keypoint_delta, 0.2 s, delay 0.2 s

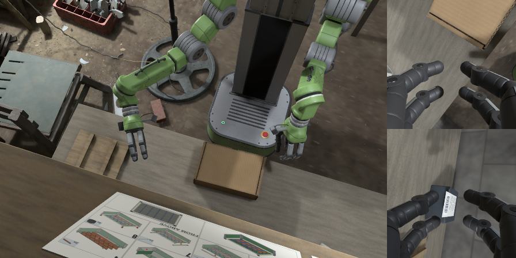R -212 1252 413, 20 34 -92, 8 -94 -33, 30, tips 19 -23 146, 18 23 147, -18 23 146, -18 -23 146. L 299 1218 413, -12 92 -38, -23 35 91, 19, tips 18 18 147, 18 -17 146, -18 -18 146, -18 18 147. Base. Camera 1400, -1 92 38, 100 2 0

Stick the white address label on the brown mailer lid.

R500501499500495499499504502t500500500i500500500m500501501r500500500 L499500499500503505502500496t500500500i500500500m500500500r500500499 B549485497
